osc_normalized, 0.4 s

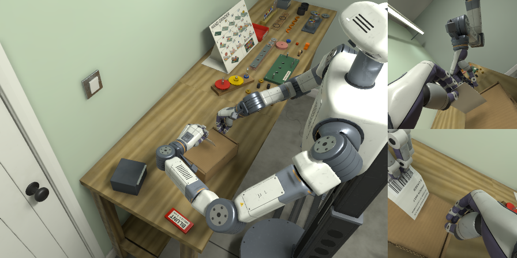R 441 -116 129, 2 16 -99, 93 -36 -3, 4, tips 15 37 125, 21 56 125, 4 56 126, -12 57 122, -28 59 109. L 490 4 188, -16 -69 -70, 28 65 -71, 0, tips 15 -43 123, 21 -55 124, 4 -54 125, -12 -52 121, -28 -53 109. Base. Camera 241 815 1136, 23 -64 -73, -93 -36 2

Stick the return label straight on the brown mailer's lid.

[0.000, 0.000, 0.000, 0.000, 0.000, 0.000, 0.93, 0.000, 0.000, 0.000, 0.000, 0.000, 0.000, 0.000, 0.000, 0.000, 0.000, 0.000, 0.000, 0.000, 0.000, 0.000, -0.058, -0.099, -0.024, 0.000, -0.004, -0.062, 1.00, 0.000, 0.000, 0.000, 0.000, 0.000, 0.000, 0.000, 0.000, 0.000, 0.000, 0.000, 0.000, 0.000, 0.000, 0.000, 0.000, 0.000, 0.000]
